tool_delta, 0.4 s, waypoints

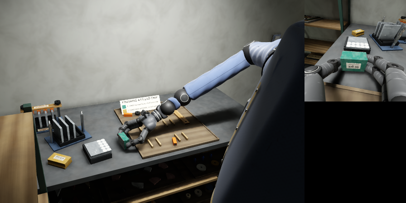R -91 756 1037, -77 46 -43, -50 -2 87, 62, tips 0 -47 176, 15 37 177, -15 37 178. Camera 1654, 3 46 89, 100 -5 0

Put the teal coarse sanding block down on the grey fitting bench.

R503504496499498499486t500521497i500483496m500486497
